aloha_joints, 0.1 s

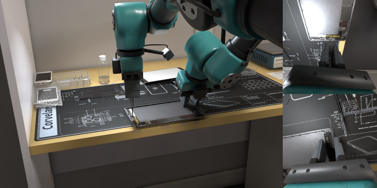R joints -7 64 88 -89 29 100, 809 -116 22, 46 -14 -88, -29 -96 0, 24. L joints -15 75 43 -21 68 -93, 830 63 80, 0 0 -100, -89 45 0, 10. Camera 123 465 393, 80 -48 -37, -53 -85 -4
[-0.254, 1.317, 0.748, -0.368, 1.195, -1.631, 0.11, -0.127, 1.115, 1.542, -1.546, 0.506, 1.748, 0.26]

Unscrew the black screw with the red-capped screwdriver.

[-0.253, 1.318, 0.754, -0.370, 1.180, -1.167, 0.00, -0.127, 1.115, 1.541, -1.544, 0.508, 1.746, 0.00]
